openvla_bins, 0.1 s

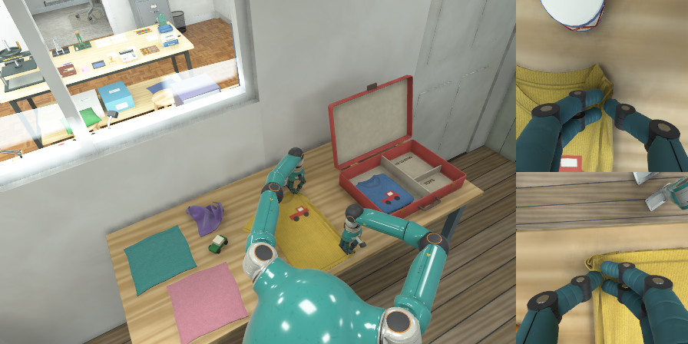R 395 331 1532, 9 73 68, -88 38 -28, 0, tips 0 -8 144, 12 7 146, -12 6 146. L 196 91 1825, 8 73 68, 88 -37 30, 0, tips 0 10 144, 12 -7 146, -12 -7 145. Base. Camera 1334, -9 -74 -67

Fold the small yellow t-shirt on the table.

128 127 128 128 128 128 89 128 125 128 128 131 128 128 132 127 129 127 127 128 128 128 89 128 130 129 128 125 128 128 126 128 128 128 128
